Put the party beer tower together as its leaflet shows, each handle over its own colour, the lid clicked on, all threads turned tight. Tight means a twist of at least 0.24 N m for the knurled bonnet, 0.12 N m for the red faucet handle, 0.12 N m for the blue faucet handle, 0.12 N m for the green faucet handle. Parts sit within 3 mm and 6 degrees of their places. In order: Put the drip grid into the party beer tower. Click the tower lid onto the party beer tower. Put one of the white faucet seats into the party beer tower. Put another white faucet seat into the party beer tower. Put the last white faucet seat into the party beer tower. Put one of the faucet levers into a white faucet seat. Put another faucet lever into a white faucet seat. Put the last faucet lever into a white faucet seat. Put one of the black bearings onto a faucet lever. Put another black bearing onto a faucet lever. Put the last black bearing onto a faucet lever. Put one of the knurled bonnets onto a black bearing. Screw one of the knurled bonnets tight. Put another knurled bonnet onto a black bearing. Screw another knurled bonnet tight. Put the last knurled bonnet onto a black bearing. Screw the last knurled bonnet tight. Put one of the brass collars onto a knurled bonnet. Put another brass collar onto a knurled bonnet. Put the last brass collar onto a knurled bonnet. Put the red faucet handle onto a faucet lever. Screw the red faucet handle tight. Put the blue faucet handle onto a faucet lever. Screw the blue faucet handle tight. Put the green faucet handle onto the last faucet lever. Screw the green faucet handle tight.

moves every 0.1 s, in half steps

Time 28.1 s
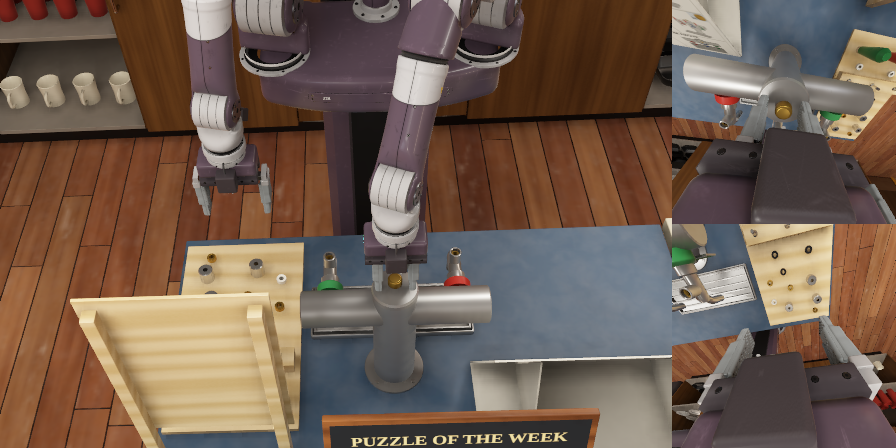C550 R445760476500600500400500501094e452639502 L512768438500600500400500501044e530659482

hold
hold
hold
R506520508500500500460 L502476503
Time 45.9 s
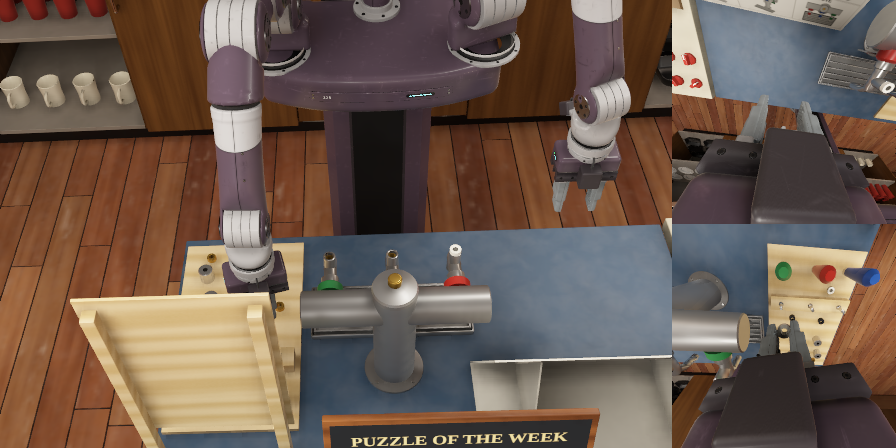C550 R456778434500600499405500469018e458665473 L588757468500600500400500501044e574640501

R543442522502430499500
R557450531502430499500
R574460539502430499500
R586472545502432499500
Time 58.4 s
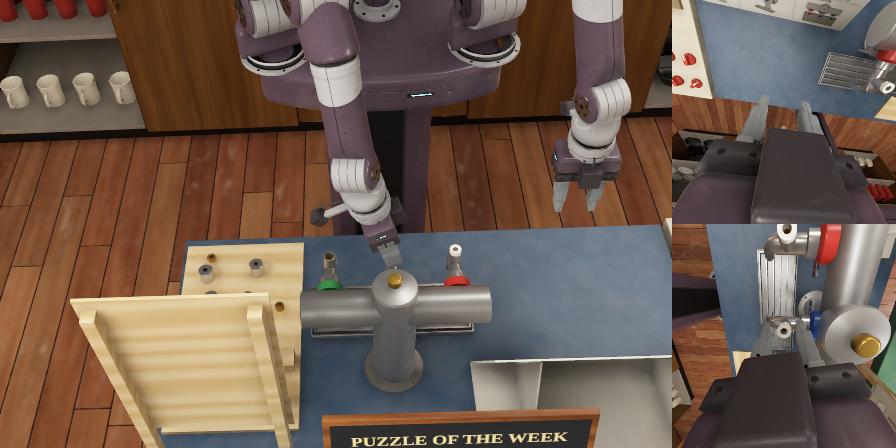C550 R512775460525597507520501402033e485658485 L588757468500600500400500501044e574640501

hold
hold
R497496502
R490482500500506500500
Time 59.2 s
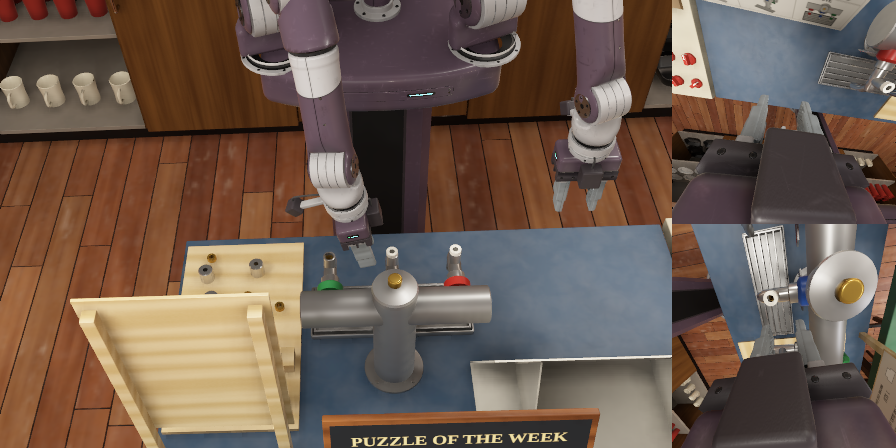C550 R498770455518598504501504400033e479653486 L588757468500600500400500501044e574640501

R391500468499542531500
R391500468498542530500
R393500470497544522500
R395502470498544514500
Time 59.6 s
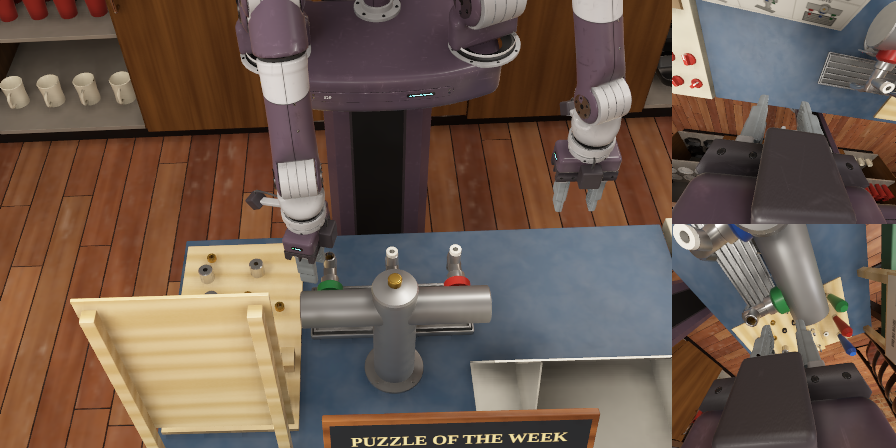C550 R475770448502600500469501405033e471653483 L588757468500600500400500501044e574640501

R395508470498544507500
R398518470498546504500
R402530472500548503500
R408542473500550503500
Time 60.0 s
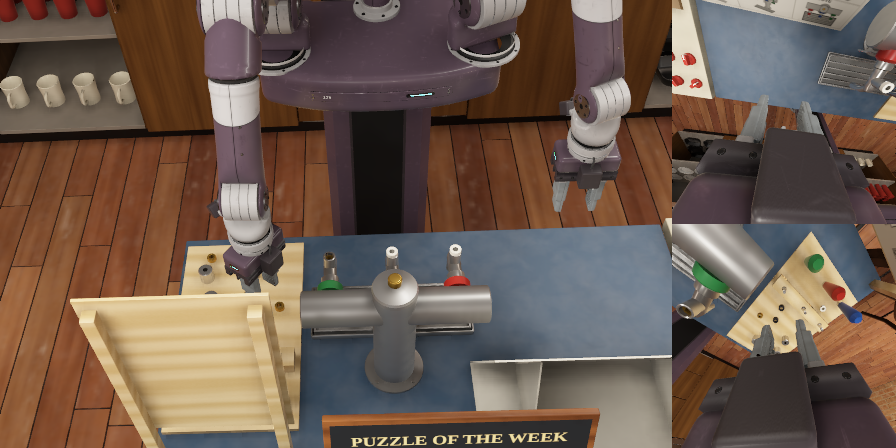C550 R453776441500600500438500422033e458658478 L588757468500600500400500501044e574640501

R412554475498550501500
R422566477498548501500
R428574480498548501500
R436582484498546501500
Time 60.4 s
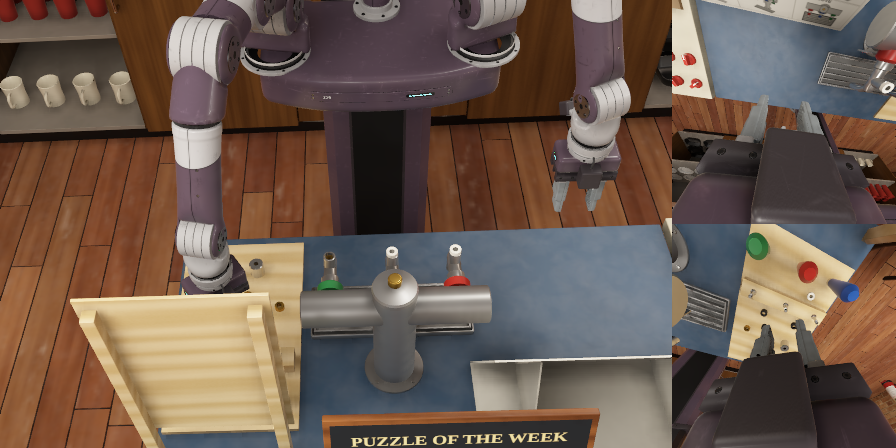C550 R436790436501600500414501449033e446672472 L588757468500600500400500501044e574640501

R445588485497544502500
R449590484488542501500
R452592481482538499500
R456590483476538498500
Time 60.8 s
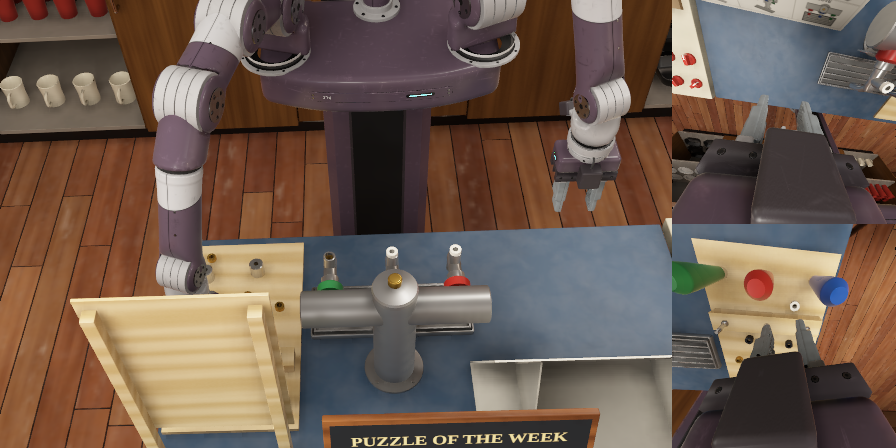C550 R425810431501600492403499477033e438691469 L588757468500600500400500501044e574640501

R463586485476538498500
R478568492480534498500
R492548496485526497500
R496524498492516499500
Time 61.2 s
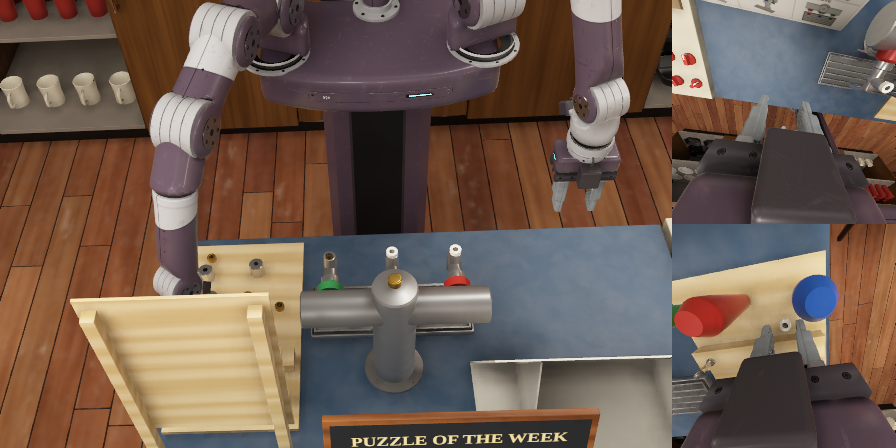C550 R421824430500598480400500500033e434705471 L588757468500600500400500501044e574640501

R498508501
hold
hold
hold
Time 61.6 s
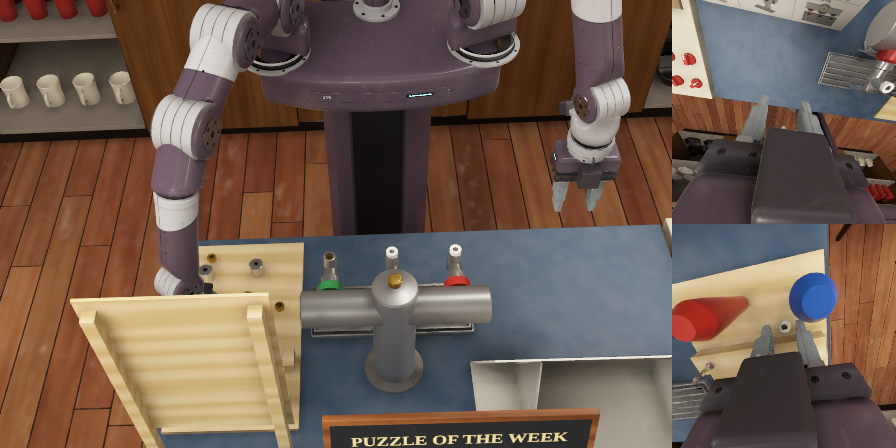C550 R421824429499598479400499501033e434706471 L588757468500600500400500501044e574640501

R502514503497498500500
R502528503
R502530503499500498500
R501524502
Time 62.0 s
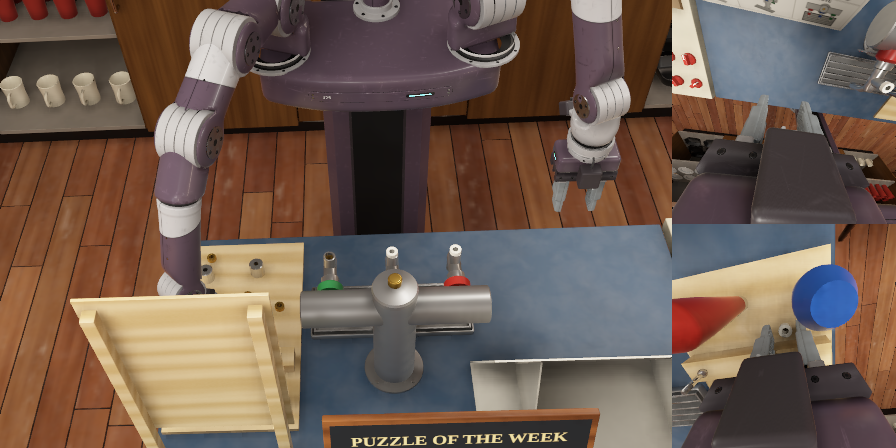C550 R421830430500598478400500500033e434711472 L588757468500600500400500501044e574640501

R500514503
hold
hold
hold
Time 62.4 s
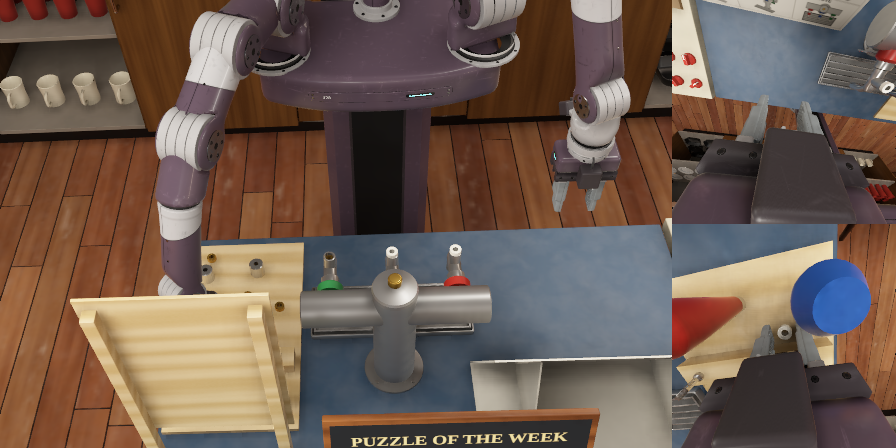C550 R421831430500598478400500500033e434713472 L588757468500600500400500501044e574640501

R501498502500500500467
hold
hold
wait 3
R502476503
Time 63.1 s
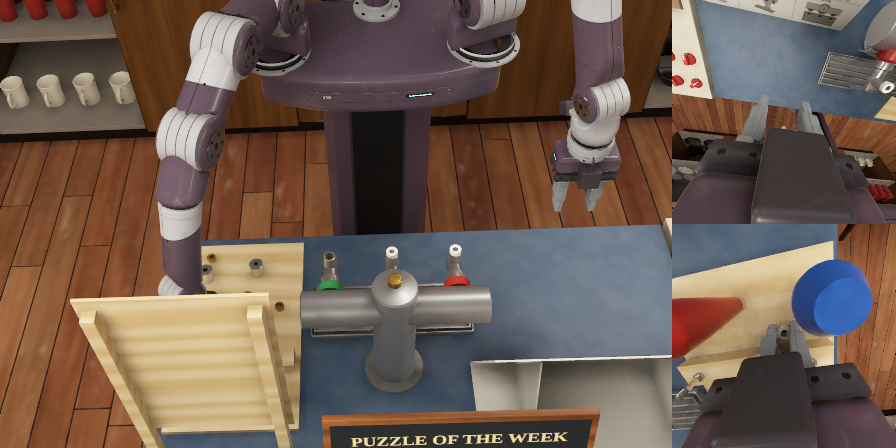C550 R421831430500598478400500500019e434713472 L588757468500600500400500501044e574640501

R505452504501498502500
R517430512508486504500
R533416523515472503500
R546414530522464503500
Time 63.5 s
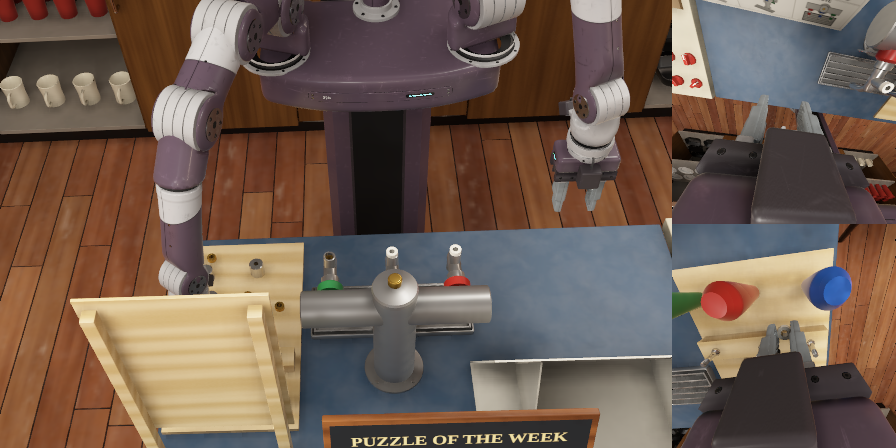C550 R425817432500599483401498490019e436698470 L588757468500600500400500501044e574640501

R555416535525458503500
R561418536521454504500
R564420536517450502500
R565422535511452501500
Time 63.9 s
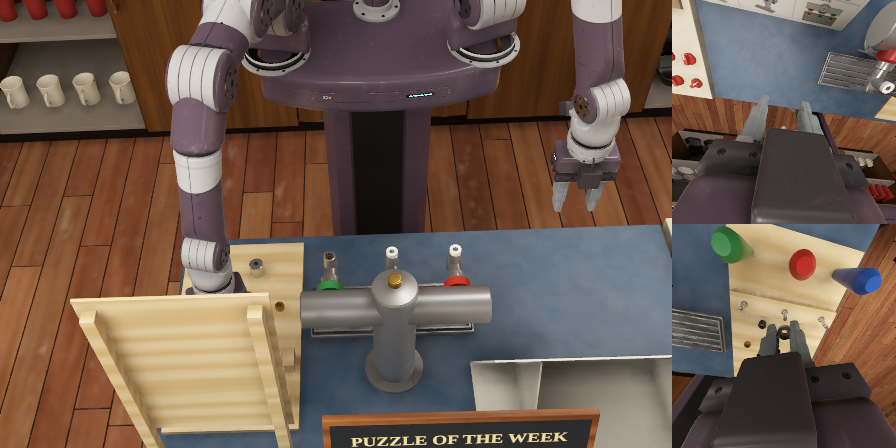C550 R438800439500600498410499457019e445680470 L588757468500600500400500501044e574640501

R566424532504456499500
R566424532502458499500
R567426534502458499500
R571428536502452499500
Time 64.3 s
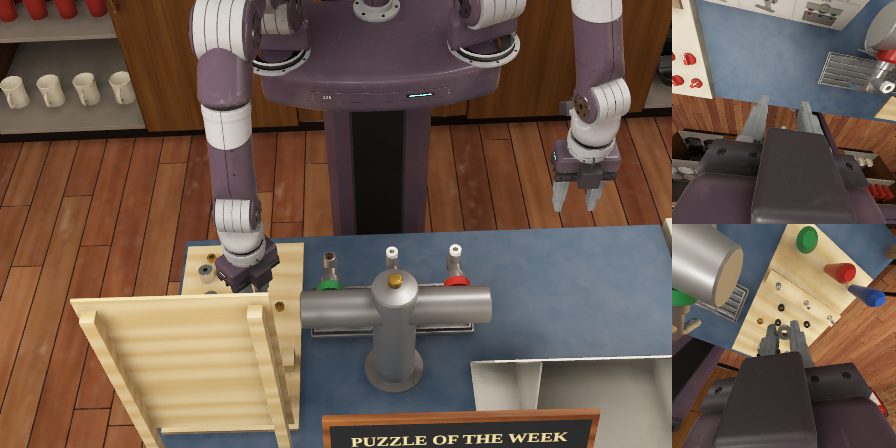C550 R453784446499600499428499431019e456663476 L588757468500600500400500501044e574640501

R574432536502446499500
R578440538500442490500
R582450537498440481500
R585462538496444475500
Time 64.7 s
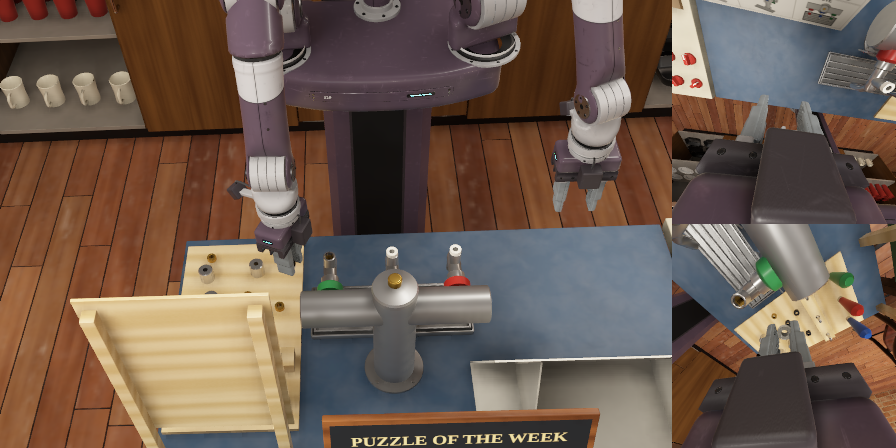C550 R470771453506600498463500407019e465651485 L588757468500600500400500501044e574640501

R584474539494452476500
R566486530495464481500
R544496521496476485500
R524498512498488491500
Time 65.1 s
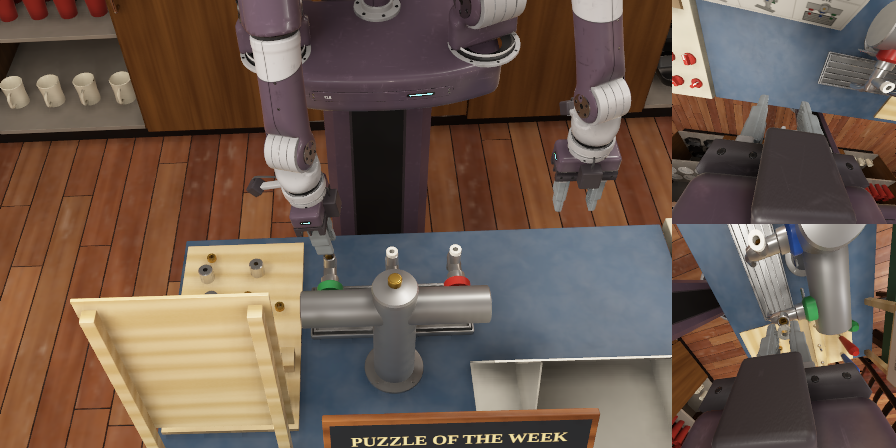C550 R484768460519598498490500400019e469649490 L588757468500600500400500501044e574640501

R509498505
hold
hold
hold
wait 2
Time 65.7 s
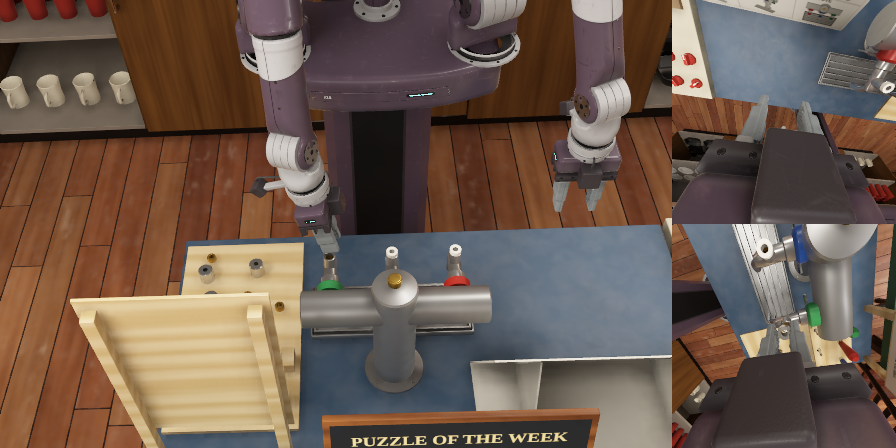C550 R486768460521598498492500400019e470649491 L588757468500600500400500501044e574640501

R497502502
R497506502
R498508501
R498508501
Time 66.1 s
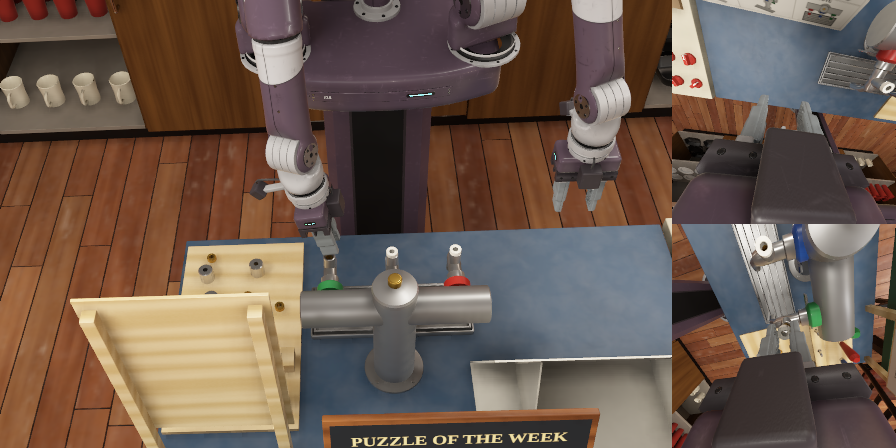C550 R485769460521598498492500400019e469650490 L588757468500600500400500501044e574640501

R498508501
R497508500
R497508502e500506487 Le498500501
R497508502
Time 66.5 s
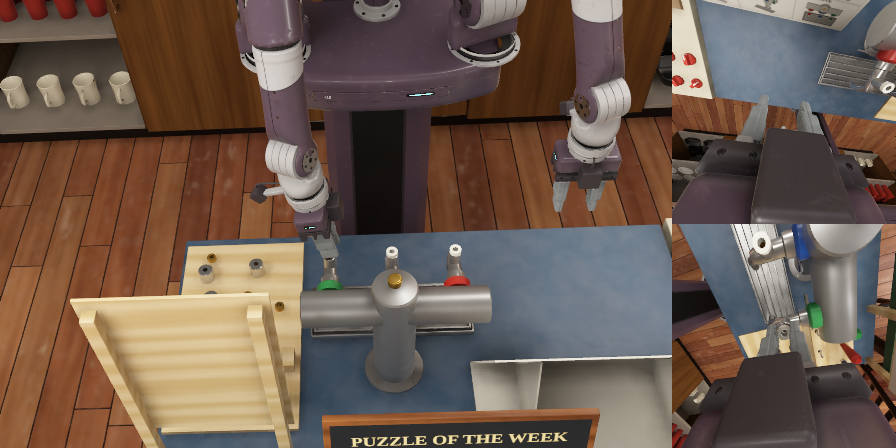C550 R485771460521598498492500400019e470651488 L588757468500600500400500501044e574640501

R498508501
R498508501
R498508501
R498508501
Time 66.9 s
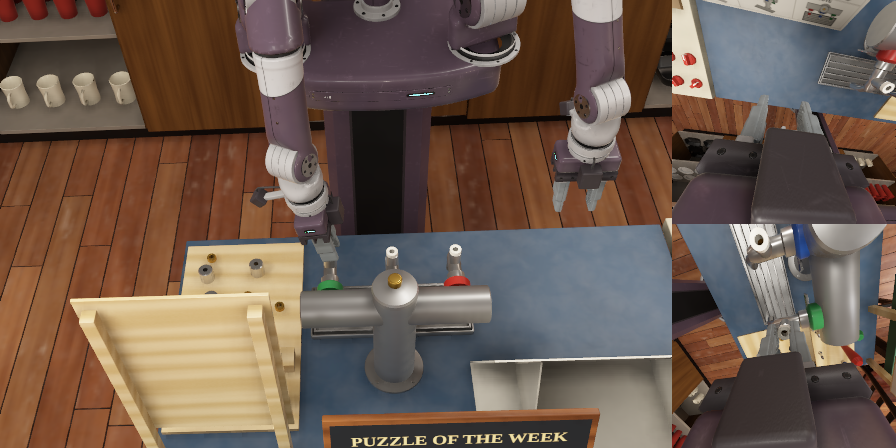C550 R485774460521598498492500400019e470653487 L588757468500600500400500501044e574640501

R498508501
R498508501
R500512503
R501514502
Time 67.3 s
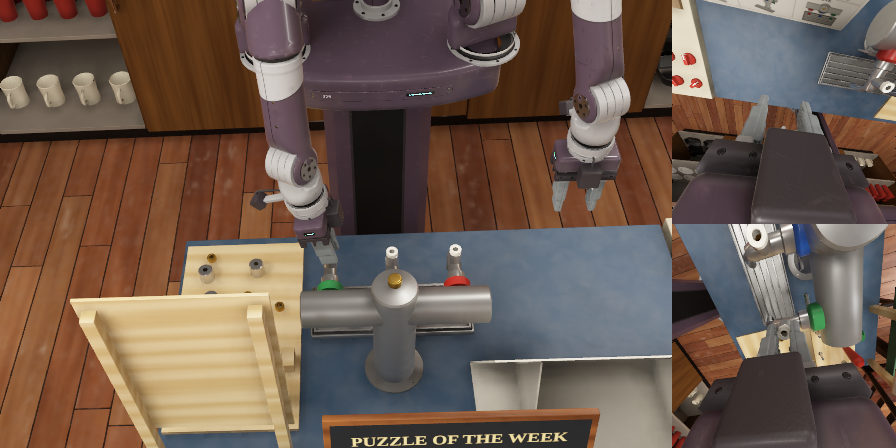C550 R485775460521598498492500400019e470655486 L588757468500600500400500501044e574640501

R500498500
R501498502
hold
hold
hold
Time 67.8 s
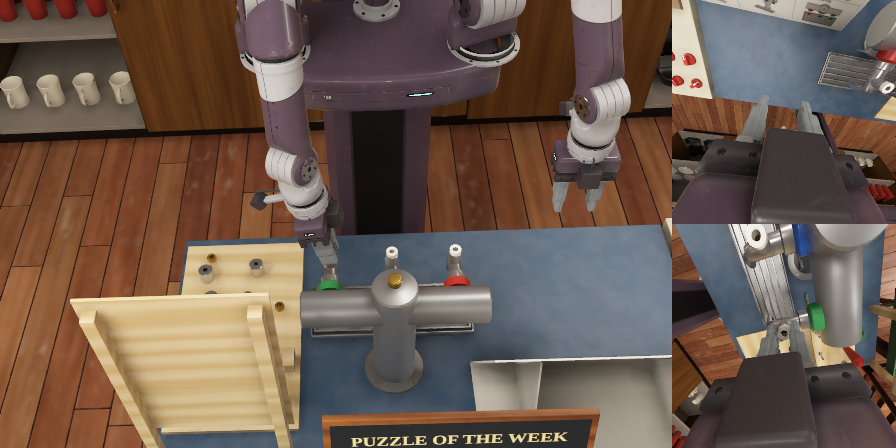C550 R485775460520598498492500400019e470654486 L588757468500600500400500501044e574640501

hold
R501498502500500500514
hold
hold
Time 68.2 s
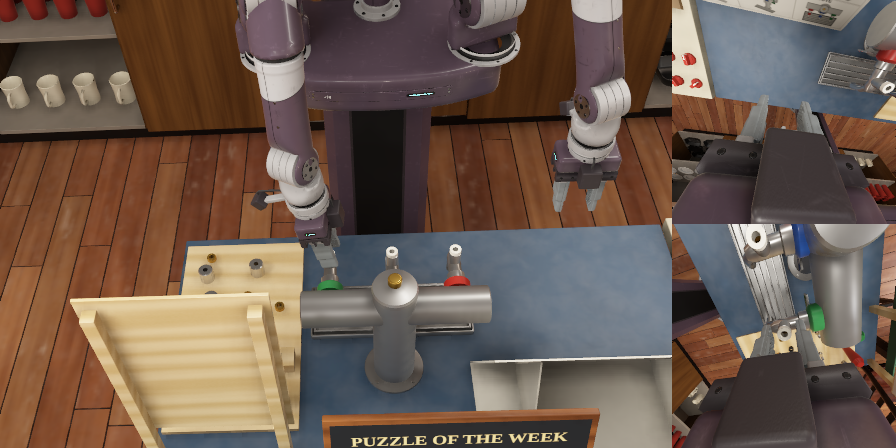C550 R485775460520598498492500400033e470654486 L588757468500600500400500501044e574640501

hold
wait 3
R497500502
hold
hold
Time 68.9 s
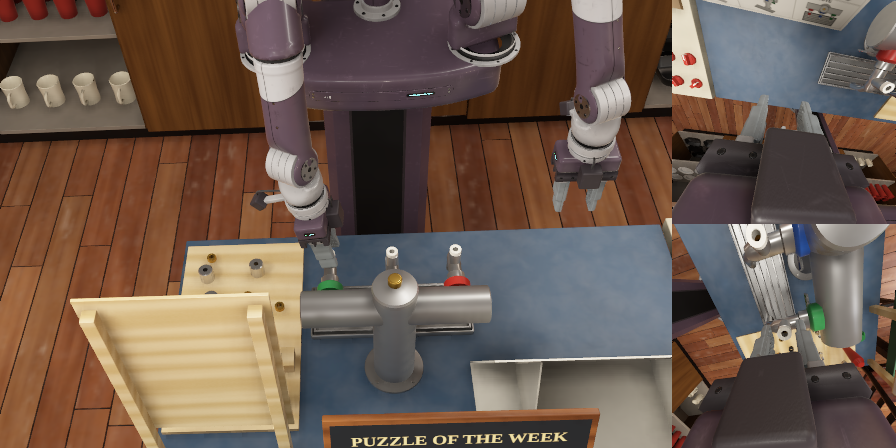C550 R485775460520598498492500400033e470655486 L588757468500600500400500501044e574640501

R498496501500500500491
R496484501500504500500
R486474501502512499500
R455476494505528504500
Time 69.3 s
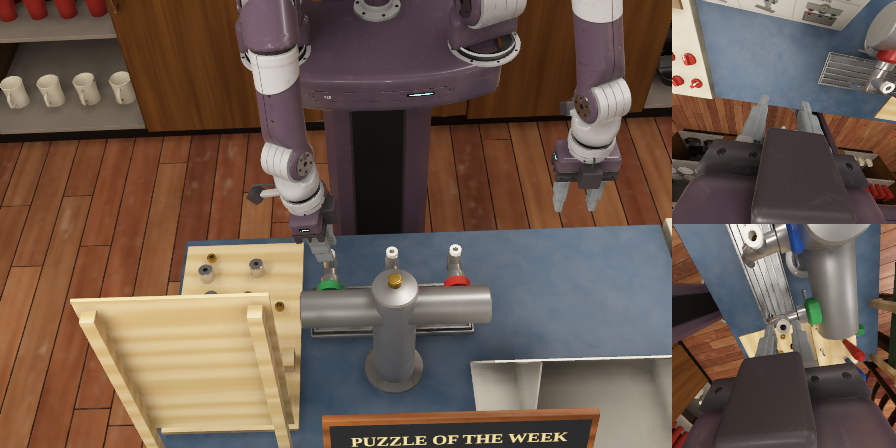C550 R482772459520598498485501401024e468652487 L588757468500600500400500501044e574640501

R426488484509544508500
R417504478511556511500
R422520477511562514500
R434540473509566515500
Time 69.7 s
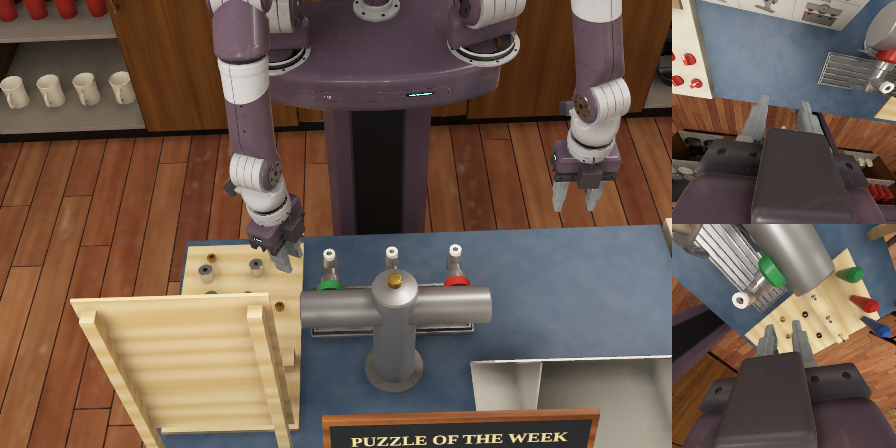C550 R465774454512599499445506417024e461652483 L588757468500600500400500501044e574640501

R445558469505566516500
R456574466504562518500
R466584463502558516500
R476590463500558510500
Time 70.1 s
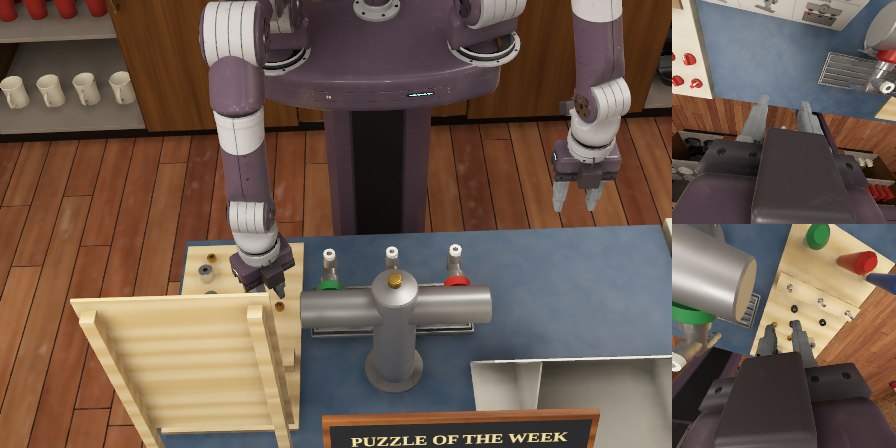C550 R456791446501600500413501450024e458666473 L588757468500600500400500501044e574640501

R484592467498558504500
R495586474498558501500
R504574482498556501500
R508554491498544501500
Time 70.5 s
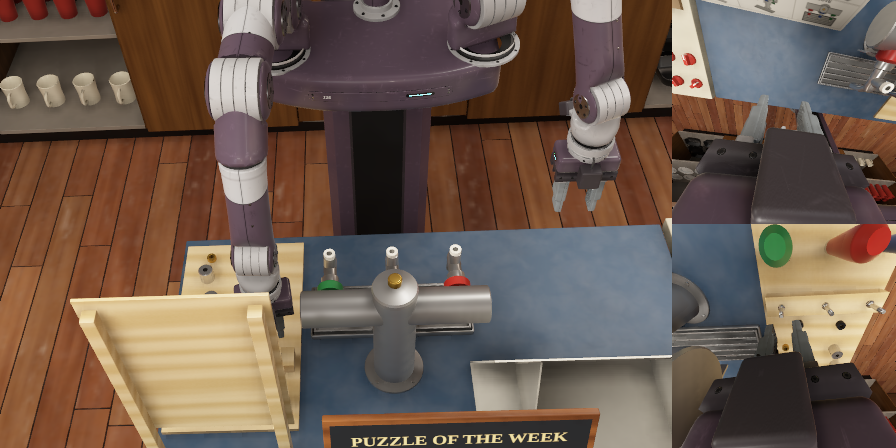C550 R456808441500600501401500490024e457685466 L588757468500600500400500501044e574640501

R509534498497530500500
R506516501497516500500
hold
hold
R500498503
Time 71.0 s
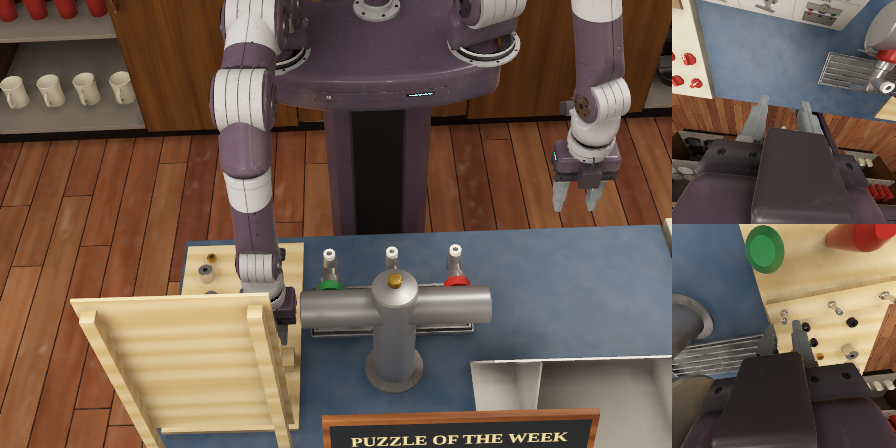C550 R457811440500600500400500500024e458689465 L588757468500600500400500501044e574640501

hold
hold
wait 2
R498512501
R498526501
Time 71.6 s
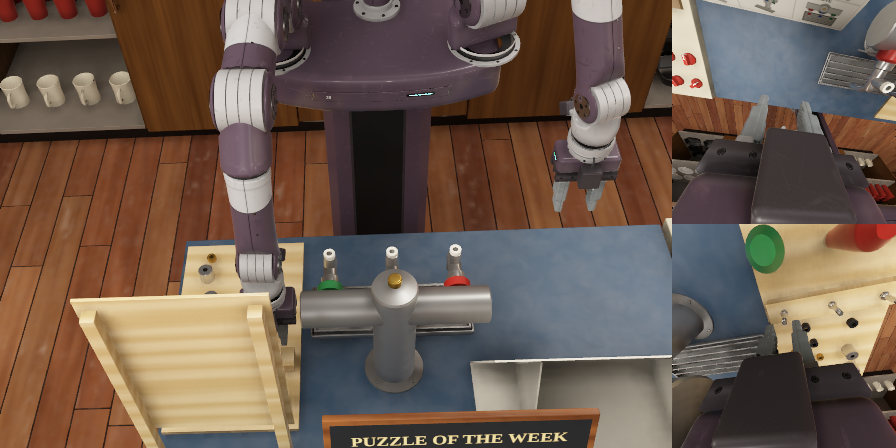C550 R457813440500600500400500500024e458690465 L588757468500600500400500501044e574640501

R500530500
R500528500
R498526501
R498522501
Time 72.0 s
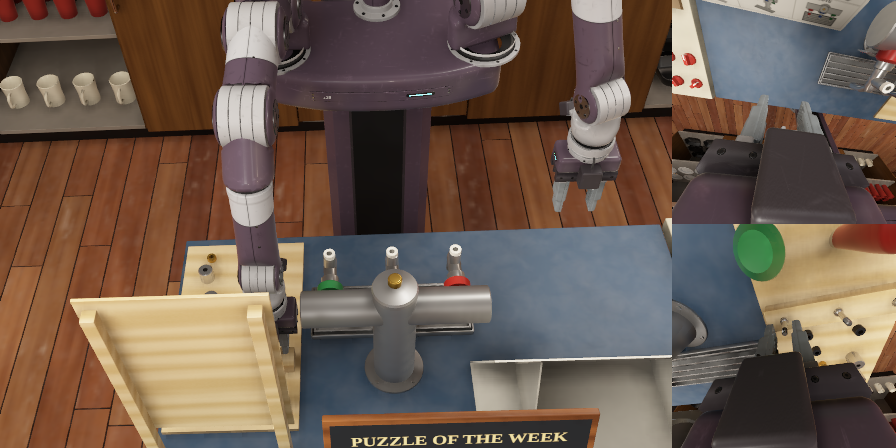C550 R457819440500600500400500500024e458697465 L588757468500600500400500501044e574640501

R500512503
hold
R500500503
hold
hold
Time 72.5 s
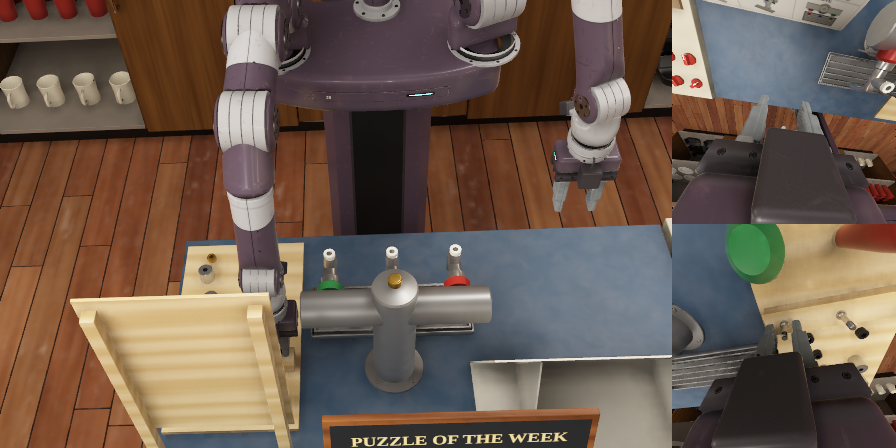C550 R456821440500600500400500500024e458698464 L588757468500600500400500501044e574640501

hold
R500498503500500500476
hold
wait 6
R500498500
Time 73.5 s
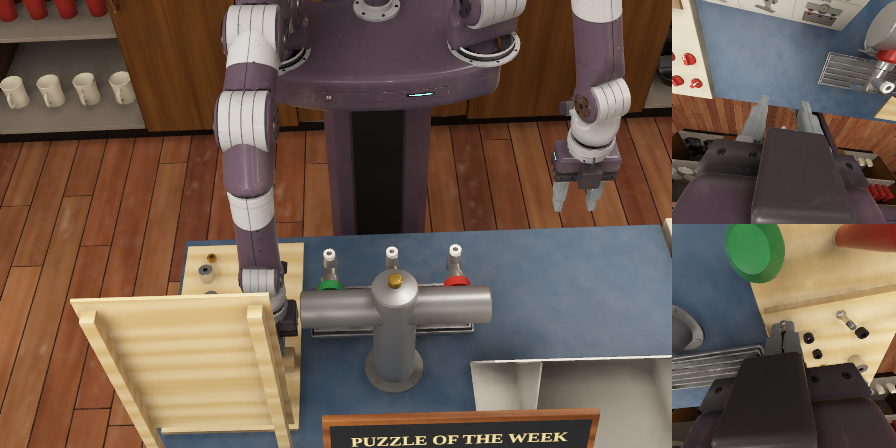C550 R457821440500600500400500500007e458698464 L588757468500600500400500501044e574640501

hold
R501498502
hold
hold
R498476501
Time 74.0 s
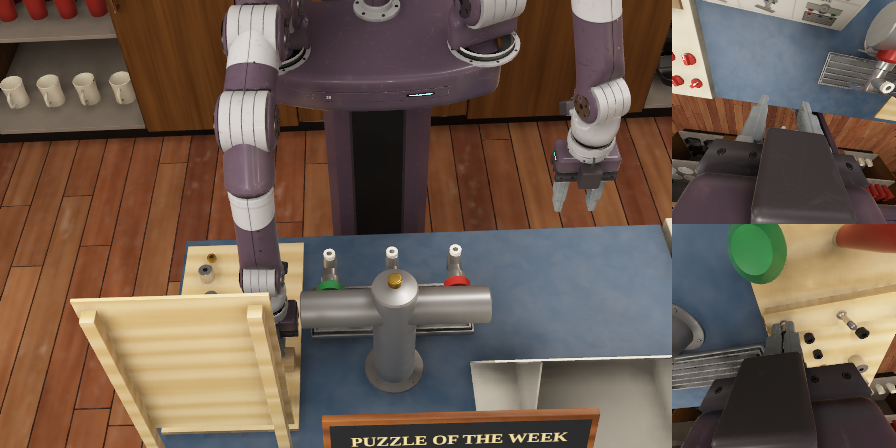C550 R457821440500600500400500500007e458698464 L588757468500600500400500501044e574640501

R500448503
R502422503
R505404506
R510394513
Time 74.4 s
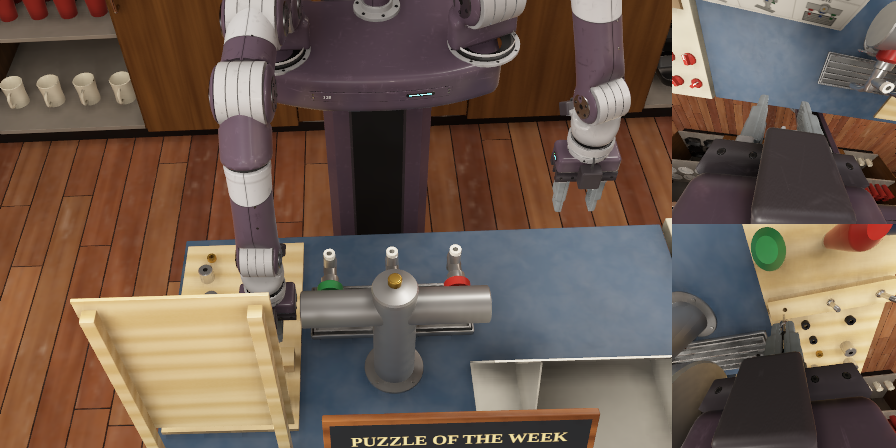C550 R457806441500600499400500500007e459683467 L588757468500600500400500501044e574640501

R517394522
R523396530
R529400533
R538404536
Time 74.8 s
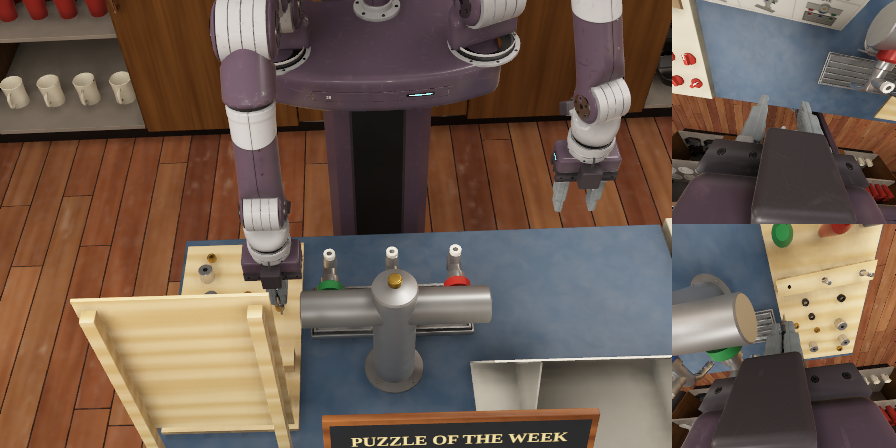C550 R462783446500600499400500500007e462662475 L588757468500600500400500501044e574640501

R551408536
R566420532503500500500
R578434528
R590448521
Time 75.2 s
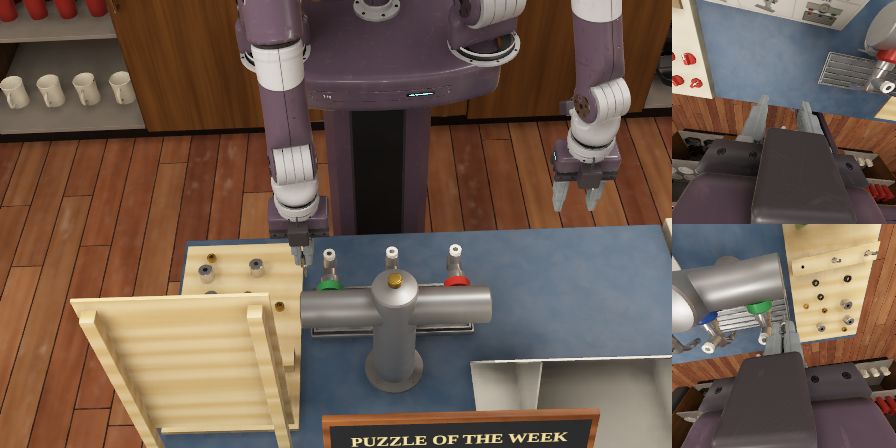C550 R476766453499600499400499500007e471647486 L588757468500600500400500501044e574640501

R599458517
R604468513
R606478509
R607482508
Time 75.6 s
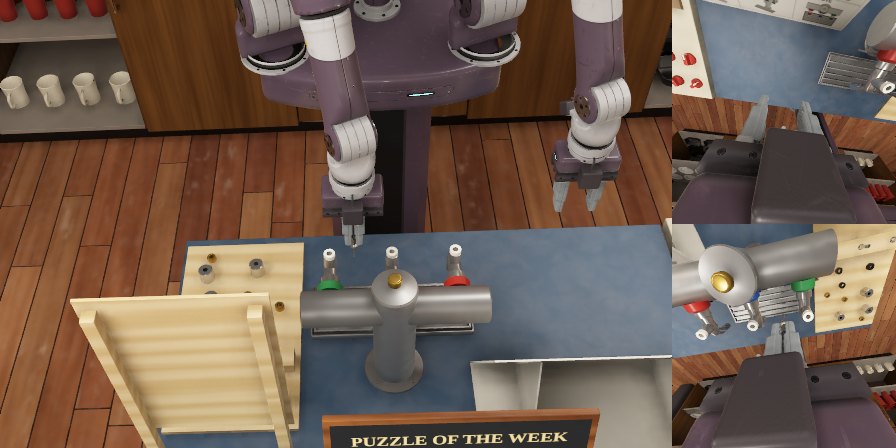C550 R498759456499600500400499500007e484644492 L588757468500600500400500501044e574640501

R609482506499500498500
R610484508
R609486506
R604494510
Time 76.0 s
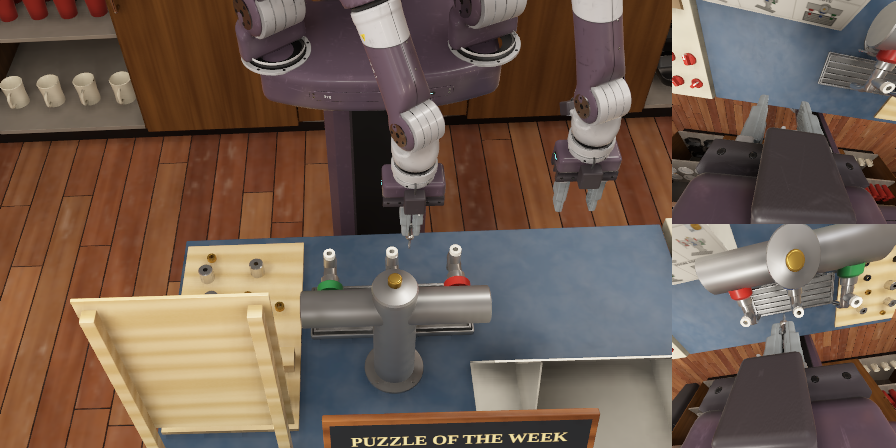C550 R522756457499600500400499500007e496647496 L588757468500600500400500501044e574640501

R597502511
R573508509
R547510509
R523508507
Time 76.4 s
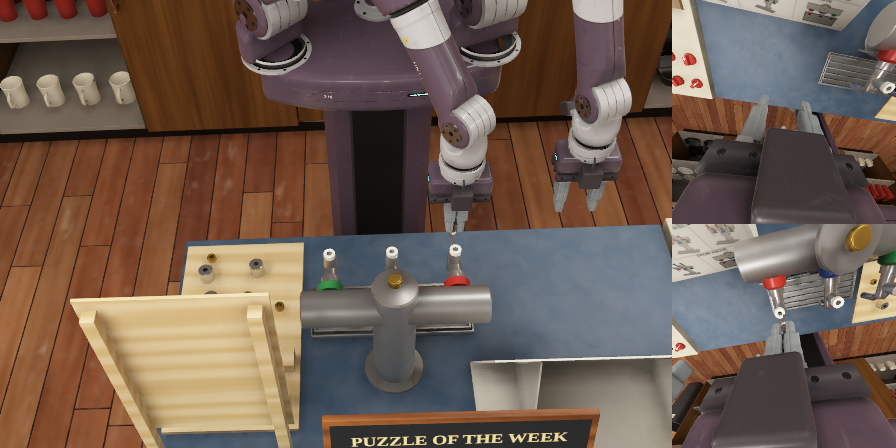C550 R538757459499600500400499500007e505652497 L588757468500600500400500501044e574640501

R508502504
hold
hold
hold
hold
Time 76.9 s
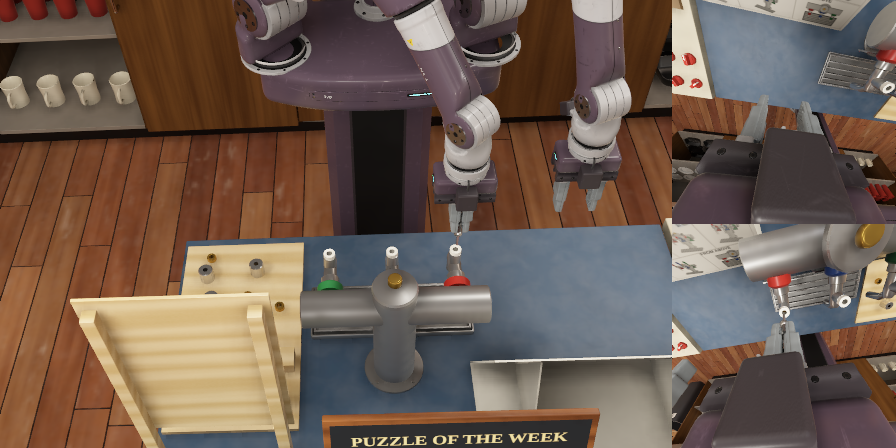C550 R540758460500600500400500500007e505653497 L588757468500600500400500501044e574640501

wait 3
R497498502
hold
R497498502
hold
hold
R497500502
R498504504
R498508504
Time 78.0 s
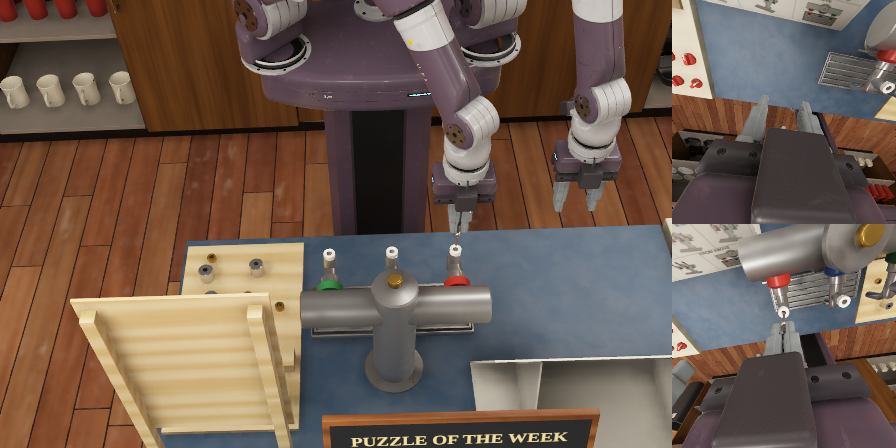C550 R539758460500600500400500500007e505653497 L588757468500600500400500501044e574640501

R497510502
R498510501
R498508501
R498508501
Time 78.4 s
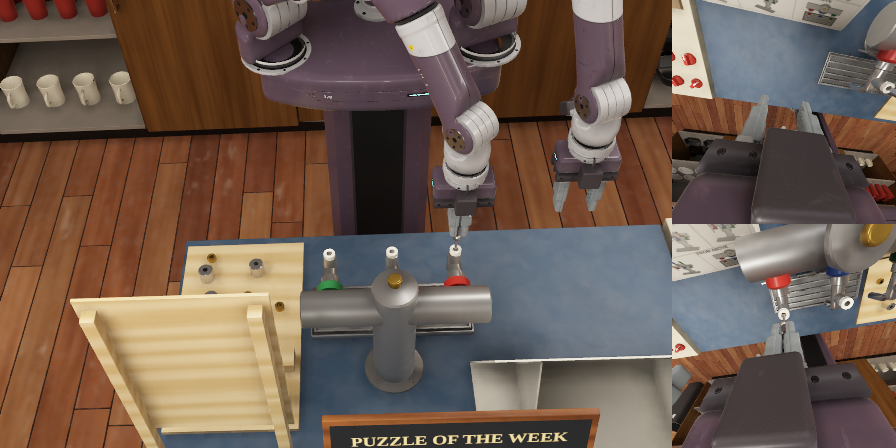C550 R539761460500600500400500500007e506654496 L588757468500600500400500501044e574640501

R497508502
R497508502
R497508502
R498508501
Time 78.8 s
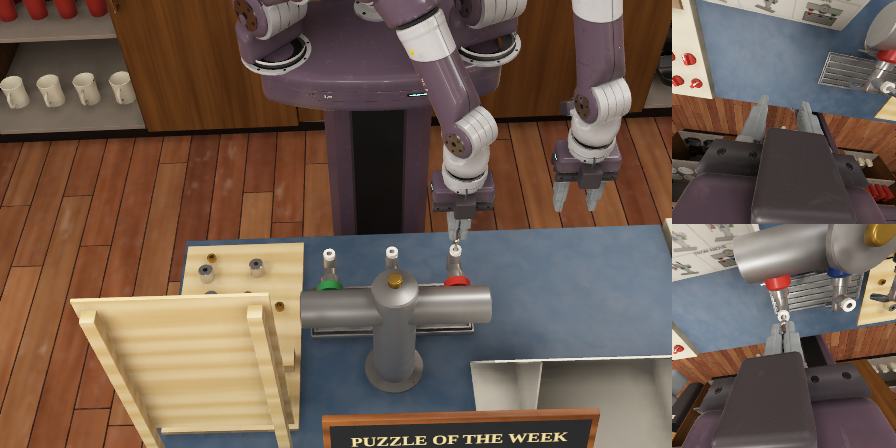C550 R539763460500600500400500500007e507656495 L588757468500600500400500501044e574640501

R498508501
R500508503
R498508501
R497508502
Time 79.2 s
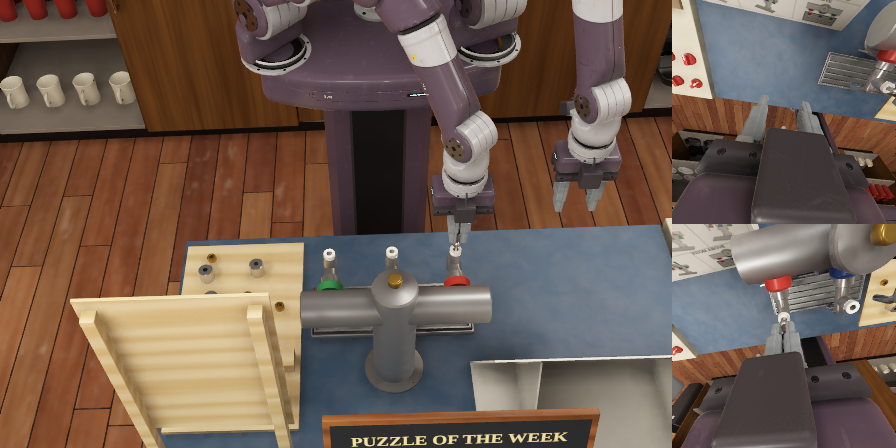C550 R539765460500600500400500500007e507657495 L588757468500600500400500501044e574640501

R497508502
R497510502
R498510501
R497510502
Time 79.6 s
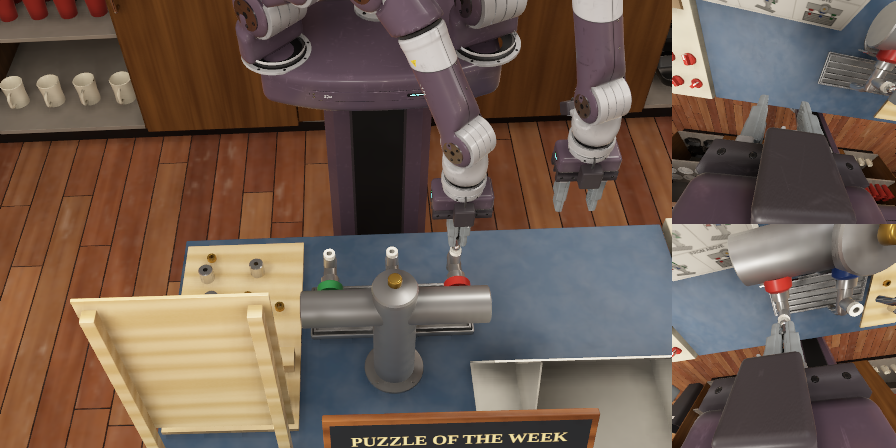C550 R539768460500600500400500500007e508659494 L588757468500600500400500501044e574640501

R497508502
R497498502
hold
hold
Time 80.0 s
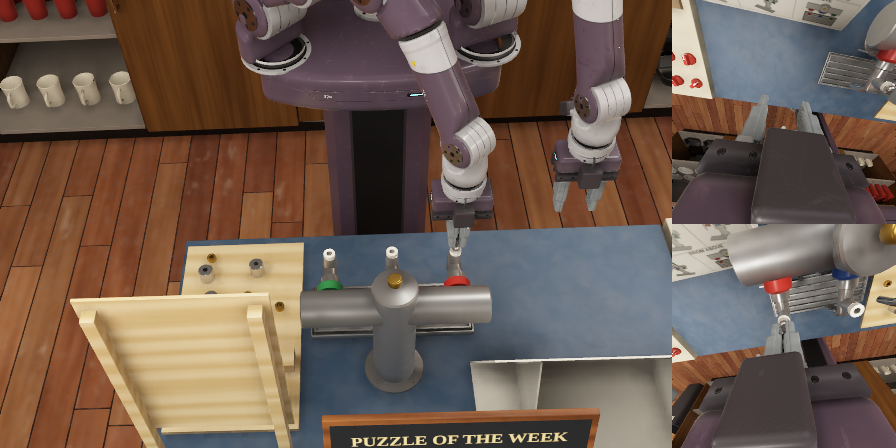C550 R539768460500600500400500500007e508659494 L588757468500600500400500501044e574640501

hold
hold
hold
R497498502500500500517
hold
